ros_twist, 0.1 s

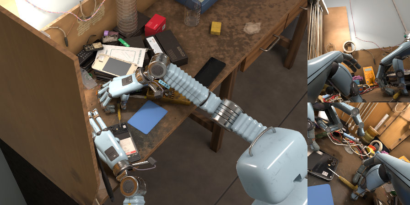R 844 -31 777, -2 -1 -100, 69 73 -2, 22, tips 14 64 129, 25 103 128, 7 103 128, -12 130 122, -27 133 106. L 789 80 822, 59 -55 -59, -73 -5 -68, 108, tips 15 -30 126, 25 -155 128, 6 -155 127, -9 -63 72, -21 -61 62. Camera 79 683 2145, 39 -47 -79, -77 -64 0

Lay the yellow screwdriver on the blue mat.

right_twist: {linear: {x: 0.000, y: 0.000, z: 0.000}, angular: {x: 0.00, y: 0.00, z: 0.00}}
right_gripper: {position: 0.016}
right_thumb: {thumb_x: 0.000, thumb_y: 0.000, thumb_z: 0.000}
right_index: {index_x: 0.000, index_y: 0.000, index_z: 0.000}
right_middle: {middle_x: 0.000, middle_y: 0.000, middle_z: 0.000}
right_ring: {ring_x: 0.000, ring_y: 0.000, ring_z: 0.000}
right_little: {little_x: 0.000, little_y: 0.000, little_z: 0.000}
left_twist: {linear: {x: 0.003, y: -0.003, z: -0.002}, angular: {x: 0.00, y: 0.00, z: 0.00}}
left_gripper: {position: 0.108}
left_thumb: {thumb_x: 0.000, thumb_y: 0.000, thumb_z: 0.000}
left_index: {index_x: 0.000, index_y: 0.000, index_z: 0.000}
left_middle: {middle_x: 0.000, middle_y: 0.000, middle_z: 0.000}
left_ring: {ring_x: 0.000, ring_y: 0.000, ring_z: 0.000}
left_little: {little_x: 0.000, little_y: 0.000, little_z: 0.000}
